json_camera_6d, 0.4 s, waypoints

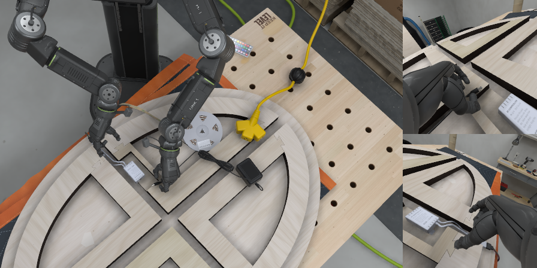R -303 39 1633, 21 60 77, -70 64 -31, 47, tips 12 1 105, 15 80 106, 4 40 82, -8 34 55, -18 32 50. L -143 161 1639, -45 52 73, -41 -84 35, 14, tips 14 -21 91, 14 -58 91, 5 -36 62, -8 -34 56, -18 -33 51. Camera 1643, 6 -38 -92
{"right": {"position": [-0.303, 0.039, 1.633], "rotation": [0.685, 0.472, -0.555, -0.698, 0.644, -0.314], "gripper": 0.047, "thumb": [0.012, 0.001, 0.105], "index": [0.015, 0.080, 0.106], "middle": [0.004, 0.040, 0.082], "ring": [-0.008, 0.034, 0.055], "little": [-0.018, 0.032, 0.050]}, "left": {"position": [-0.143, 0.161, 1.639], "rotation": [-0.796, 0.138, -0.589, -0.407, -0.842, 0.354], "gripper": 0.014, "thumb": [0.014, -0.021, 0.091], "index": [0.014, -0.058, 0.091], "middle": [0.005, -0.036, 0.062], "ring": [-0.008, -0.034, 0.056], "little": [-0.018, -0.033, 0.051]}}

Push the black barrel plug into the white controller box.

{"right": {"position": [-0.303, 0.039, 1.633], "rotation": [0.686, 0.470, -0.556, -0.697, 0.644, -0.315], "gripper": 0.081, "thumb": [0.012, -0.010, 0.103], "index": [0.020, 0.090, 0.104], "middle": [0.006, 0.089, 0.105], "ring": [-0.008, 0.033, 0.054], "little": [-0.017, 0.032, 0.049]}, "left": {"position": [-0.142, 0.161, 1.639], "rotation": [-0.800, 0.137, -0.584, -0.404, -0.842, 0.356], "gripper": 0.013, "thumb": [0.014, -0.021, 0.091], "index": [0.014, -0.058, 0.091], "middle": [0.006, -0.036, 0.062], "ring": [-0.008, -0.034, 0.056], "little": [-0.018, -0.033, 0.051]}}
